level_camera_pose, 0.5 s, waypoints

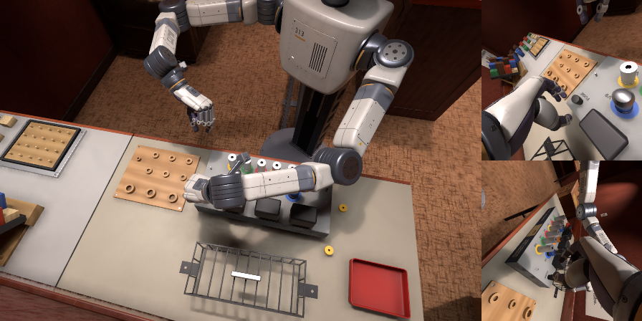R -151 648 469, -4 86 -52, 97 -9 -22, 12, tips 15 27 125, 15 66 125, 7 43 74, -10 41 66, -21 39 59. L -133 704 266, 0 100 0, 86 0 -51, 37, tips 15 -21 125, 24 -73 126, 6 -73 125, -10 -40 66, -21 -39 60. Base. Camera 854, -4 88 47, 100 4 0
R462662367496586448597491478012t500500500i500500500m500500500r500500500l500500500 L467676317500600500586500449037t500500500i500500500m500500500r500500500l500500500 B500500500

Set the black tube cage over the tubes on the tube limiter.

L475670300500600499599500512037
